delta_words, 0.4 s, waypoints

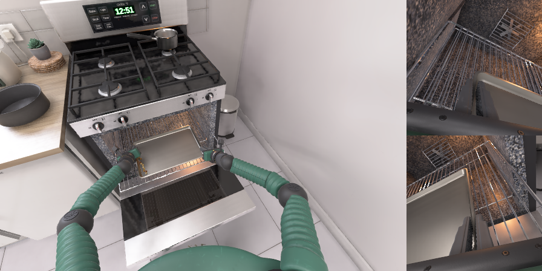R 0 877 636, -45 55 71, 89 25 38, 9. L -419 879 639, -19 54 82, 89 -25 38, 9. Base. Camera 1453, 0 77 64, 100 0 0

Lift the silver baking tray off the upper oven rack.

R right 15 up 67 near 41 tipaway 0 close 9 L right 15 up 66 near 42 tipleft 1 close 9 B500500500
